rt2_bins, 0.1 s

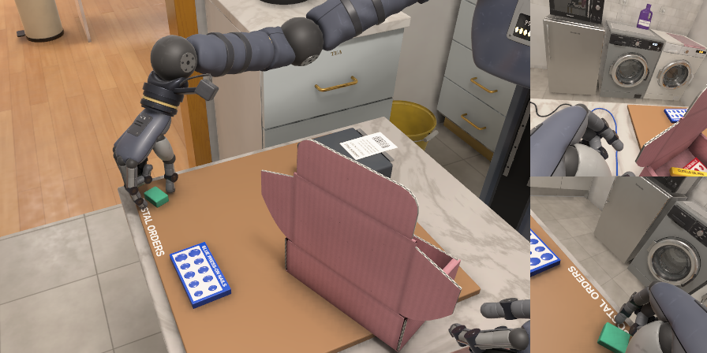R 730 -333 27, 0 17 -99, 100 1 0, 25, tips 15 19 125, 15 74 125, 7 44 74, -10 40 66, -22 39 60. L 692 184 150, -18 -72 -67, -97 23 1, 16, tips 15 -25 124, 15 -68 126, 7 -44 74, -10 -40 66, -21 -39 59. Base. Camera 1041 251 574, -54 -56 -63, -71 71 -2

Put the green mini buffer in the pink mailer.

0 128 128 128 128 128 128 209 128 131 128 128 125 128 128 128 128 128 128 128 128 128 128 128 128 128 128 128 128 213 128 128 128 128 128 128 128 128 128 128 128 128 128 128 128 128 128 128
